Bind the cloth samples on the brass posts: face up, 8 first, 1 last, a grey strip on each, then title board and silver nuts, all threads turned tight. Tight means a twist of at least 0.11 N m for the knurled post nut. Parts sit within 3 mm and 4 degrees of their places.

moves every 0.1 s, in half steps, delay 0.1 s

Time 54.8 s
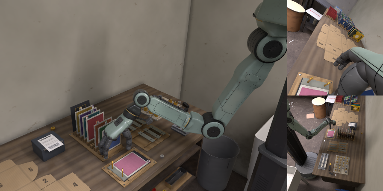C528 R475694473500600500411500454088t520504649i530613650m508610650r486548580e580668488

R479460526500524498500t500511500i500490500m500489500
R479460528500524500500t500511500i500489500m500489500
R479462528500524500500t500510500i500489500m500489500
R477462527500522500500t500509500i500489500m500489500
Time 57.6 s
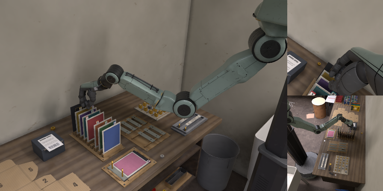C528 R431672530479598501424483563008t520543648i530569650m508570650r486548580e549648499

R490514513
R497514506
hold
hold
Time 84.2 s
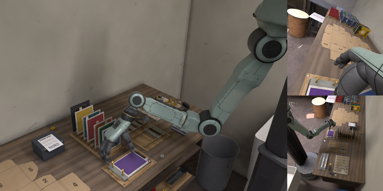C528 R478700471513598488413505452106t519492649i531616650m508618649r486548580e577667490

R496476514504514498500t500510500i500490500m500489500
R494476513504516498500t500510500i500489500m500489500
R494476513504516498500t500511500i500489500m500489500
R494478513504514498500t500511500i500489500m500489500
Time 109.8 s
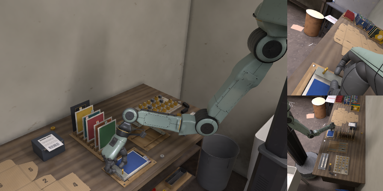C528 R476721467512599492426504433008t523537629i524573632m508554576r487552568e574665490

Rt500498500i500502500
Rt500498500i500503500m500499502r500499502
Rt500494500i499507499m500499507r500498506
Rm500498509r500497508
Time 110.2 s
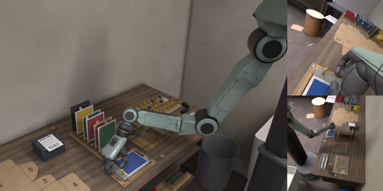C528 R475721467512599492426504433011t522535628i524575632m508554576r487552568e574665490

Rt500497500m500499509r500498508
Rm500500506r500499507
R502492498t500501500m500501504
R502476498r500500505
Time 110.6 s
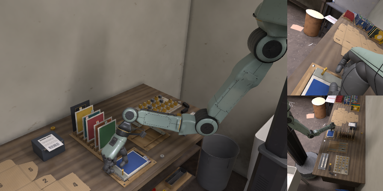C528 R475720468511599492426503433017t522530628i523581631m508552587r487548578e573665490

R502456498
R502438502498504500500m500500501r500500501
R505438507498512500500r500500499
R509446511500522500500
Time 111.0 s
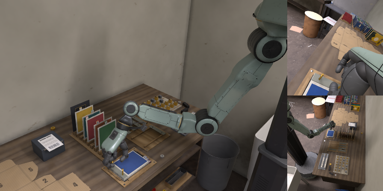C528 R476710468511599491424503435017t522531628i523581631m508553589r487548581e574665490

R511458511500526500500r500500499
R509468509500522500500
R507480507500514498500
R502492502500506498500
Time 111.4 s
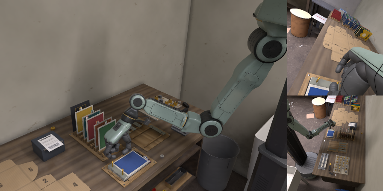C528 R478701470509599490414503448017t522531628i523581631m508552589r487548580e578667489

R500500500
hold
hold
Rt500499502i500502502m500500501
Rt501494510i500510512m499501514
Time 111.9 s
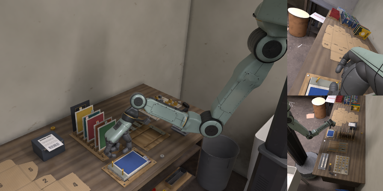C528 R478701470510599490414503450017t522531628i523581631m508552589r487548580e578667489

Rt501477519i502526519m498512537
Rt501465517i503537515m499546554
Rt498467509i506531506m501563545
Rt497479501i507516499m502553521
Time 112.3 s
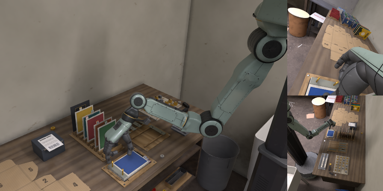C528 R478701470510599490414503450075t523503649i525616651m506578639r487548580e578667489

Rm502533503
Rt498496499m501515499
Ri501504499m500508500
hold
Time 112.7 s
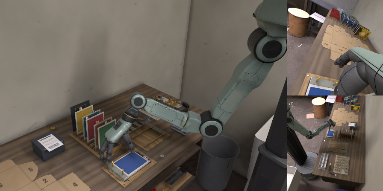C528 R478701470510599490414503450115t520488648i530621651m508624650r487548580e578667489

R500498502t500502500i500500499m500497500
R497494506500504500500t500505501i500495500m500493500
R493486511500508498500t500508501i500492500m500490500
R486478518502510498500t500510501i500494499m500489500
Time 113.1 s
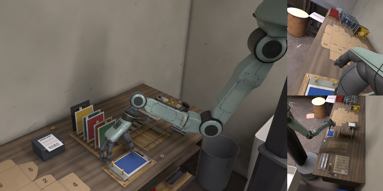C528 R478700471510599489413503451108t520491648i530616652m508621650r487548580e578667489

R481470524502514498500t500511500m500489500
R481464526502516498500t500511500i500495499m500489500
R480464528502516498500t500510500i500493500m500489500
R480464528502518498500t500510500i500490500m500489500
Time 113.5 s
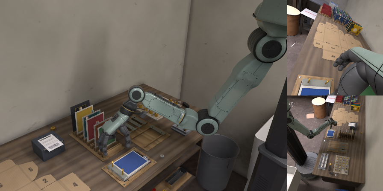C528 R474693476510599490408505461084t520505649i530610650m508607650r487548580e575666490

R480466528502518496500t500510500i500490500m500489500
R481466526502516498500t500510500i500491500m500489500
R480464528502516498500t500509500i500491500m500489500
R482464528500516498500t500509500i500490500m500489500
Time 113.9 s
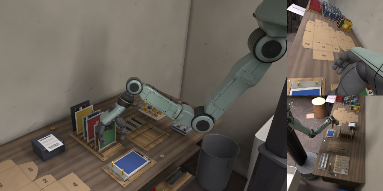C528 R470686482511599490404508473059t520517649i530598650m508593650r487548580e570663492

R480464528502518500500t500509500i500489500m500489500
R480466528502518500500t500509500i500489500m500489500
R480464528502516500500t500510500i500489500m500489500
R480466528502516500500t500511500i500489500m500489500
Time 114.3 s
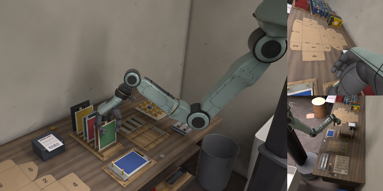C528 R465678488510599489401508487035t520527649i530584651m508579650r487548580e565660493

R480470530502518500500t500511500i500489500m500495500
R478478532502520500500t500510500m500496500
R476486535502522500500t500504500i500494500
R473494537502524500500t500501499i500497499
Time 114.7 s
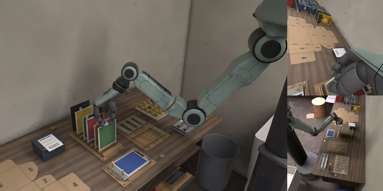C528 R461672495508599489400508501012t520540649i530572651m508571650r487548580e560657495

R473500539502524502500t500507497i500495498m500496498r500500498
R473500541502524502500t499502500i500499500m500500499r500500499
R473500539502524502500m500501500
R473500539502524504500m500502501r500500501
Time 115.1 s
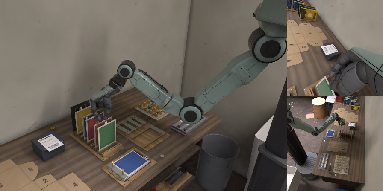C528 R455672504505599488402508520006t520544648i530569650m508568649r487548579e557655497

R473500539501524506500
R475500539502524504500
R475500539503524504500
R473500539503524506500
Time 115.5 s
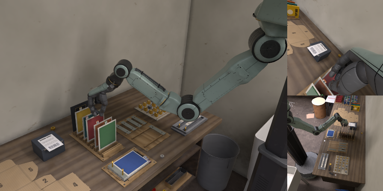C528 R449672513500599488407505537008t519542649i530569650m508570650r487548580e554653498

R473500539501524506500
R475500539501524506500
R475500539503524508500
R473500537503522508500
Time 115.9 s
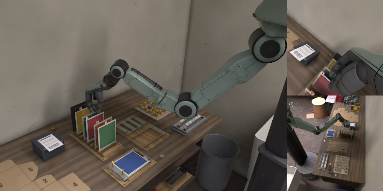C528 R443672522494599490416500554008t519542649i530569650m508570650r487548580e551650500

R476502535501522508500
R480508532501518506500
R483512524502514504500
R490512513502508504500
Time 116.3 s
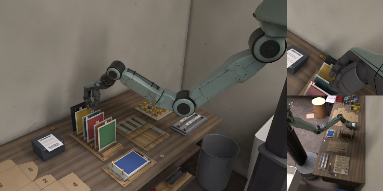C528 R437673529488599492425496566008t519542649i530569650m508570650r487548580e549648501

R498510504
R502508500
hold
R500500500
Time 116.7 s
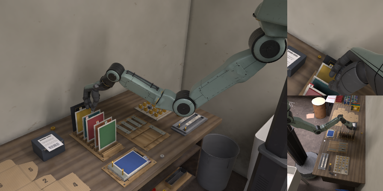C528 R437675531486599493426495567008t519542649i530569650m508570650r487548580e549648501

hold
R500504500
R500520500
R502534500
R502540500500502500500
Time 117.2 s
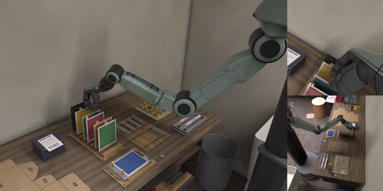C528 R436678531487599493426495567008t519542649i530569650m508570650r487548580e550649501

R500538500
R500532500
R500520500
R500510500
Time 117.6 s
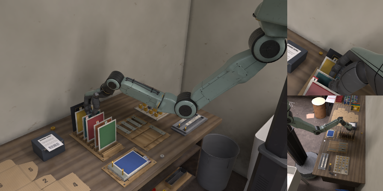C528 R437686531487599493427495568008t519542649i530569650m508570650r487548580e551650500

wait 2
Rt500501500i500498500
Rt500505500i500495500m500496500
Rt500506500i500493500m500495500
Rt500506500i500494499m500495500
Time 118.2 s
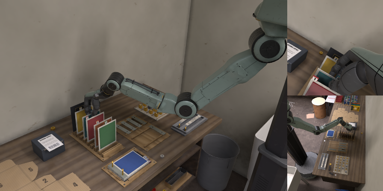C528 R436686531487599493427495568005t519544649i530568651m508569650r487548580e552650500

Rt500502499i500496499m500499500
Rt501510496i499494497m500497498r500500499
Rt502517493i498491496m499494496r500500496
Rt503522492i497489496m499492496
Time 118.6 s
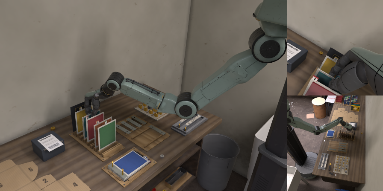C528 R436686531487599493427495568002t519545649i531565651m508566650r487548580e552650500

Rr500500496
R502492500t502520493i497488496r500500497
R500482500498500498500r500500497
R500462500498500496500r500500497
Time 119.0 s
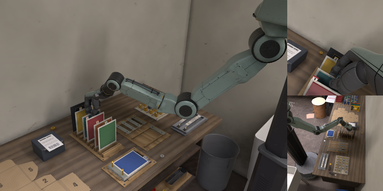C528 R437686531486599493427495568000t519546649i531565651m508566650r487549575e552650500

R500438502498500496500r500501497
R500416502497498496500
R500398500r500501497
R500390500
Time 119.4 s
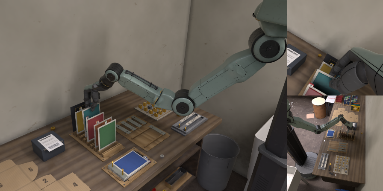C528 R436673531489599491426498568000t519546649i531564651m508566650r487549571e547646501

R500390500
R500392500r500501498
R502394500498502500500
R506414499492506501500
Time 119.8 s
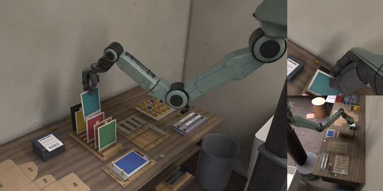C528 R436650531489599491426498568000t519546649i531564651m508566650r487550569e540638503

R512444499484508502500
R518472498477512505500
R523490497471516507500
R527502493467518506500
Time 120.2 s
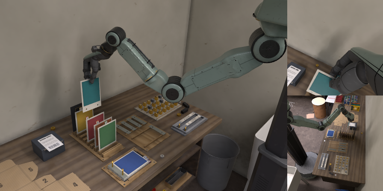C528 R439636530485597481431504572000t519546649i531564651m508566650r487551567e537634506

R531504492467518508500
R535506490469518508500
R537506490469520508500
R538508488467520506500
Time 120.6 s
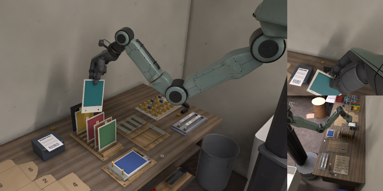C528 R445636527475589461441518579000t519546649i531564651m508566650r487551567e542639509

R536512488467520504500
R536518488469520504500
R540524487469520506500
R542534487469522504500
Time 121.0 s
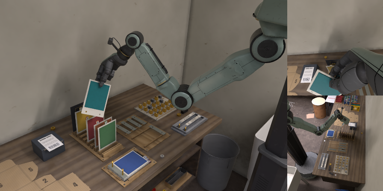C528 R451638524465578448451532581000t519546649i531564651m508566650r487551567e550647510

R542542485469522504500
R542548483469520502500
R544554483469520502500
R546556483470522500500
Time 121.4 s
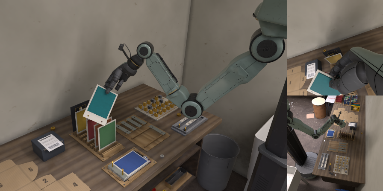C528 R461647519451561438464551578000t519546649i531564651m508566650r487551567e563657508

R547558481468522500500
R547560480470520498500
R551564478470520496500
R551566478470518496500
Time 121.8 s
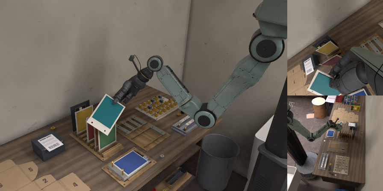C528 R471659515439545434476568569000t519546649i531564651m508566650r487551567e579666503

R551564478470518496500
R551564478468518494500t504520493m499492496r500501500
R553568478469516492500
R553568478469514490500
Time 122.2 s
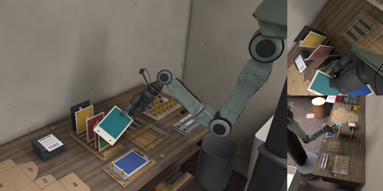C528 R482673510431532435488583554000t519546649i531564651m508566650r487551567e596672496

R553568476469512490500
R553568476471510492500
R553568476469510492500
R553568476469508490500
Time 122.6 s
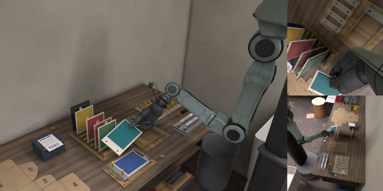C528 R493687505426521436497594533000t519546649i531564651m507566650r487552567e611675489

R551568478469508490500
R543556481475506493500
R532540486482504496500
R517522492490502497500
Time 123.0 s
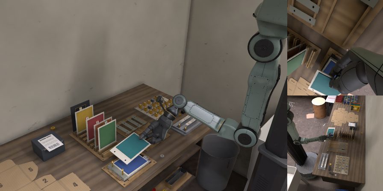C528 R503700500423512437504599513000t519546649i531564651m507566650r487552567e621675483

R506508497
R500500500
hold
hold
